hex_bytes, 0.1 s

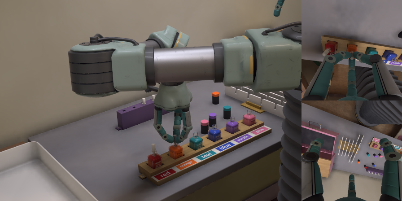R 414 317 1236, 0 100 0, -92 0 -40, 142, tips 0 -82 147, 71 41 147, -71 41 147. L 26 542 979, 0 100 0, 26 0 97, 6, tips 0 12 145, 9 -6 146, -8 -5 146. Base. Camera 616, -3 41 91, 100 6 0

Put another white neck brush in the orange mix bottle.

8008008008008008000008008008008008008008008008008007FE7E2800800800EFD8008008008137FC8067EC7FC807800800800
